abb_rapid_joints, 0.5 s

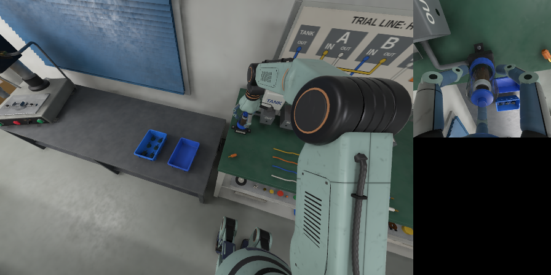R joints -19 37 74 -4 59 -119, 549 194 86, 0 0 -100, -76 65 0, 58, tips 0 -37 146, 32 18 147, -32 18 147. Torso joints 192. Base. Camera 44 231 647, 51 17 -84, 31 -95 0
MoveAbsJ [-19.1,37.3,73.5,-4.1,59.1,-118.7], vmax, fine, tool0;
g_MoveTo 57.8;
Set_thumb [0.0,-37.0,146.1];
Set_index [32.3,18.3,146.7];
Set_middle [-31.7,18.4,146.6];
Set_torso [191.8];
Set_base [0.0,0.0,0.0];

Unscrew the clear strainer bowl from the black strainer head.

MoveAbsJ [-18.9,37.2,73.6,-3.6,59.0,-55.5], vmax, fine, tool0;
g_MoveTo 58.0;
Set_thumb [0.0,-36.7,146.0];
Set_index [32.5,18.2,146.8];
Set_middle [-32.1,18.6,146.6];
Set_base [0.0,-0.1,0.0];
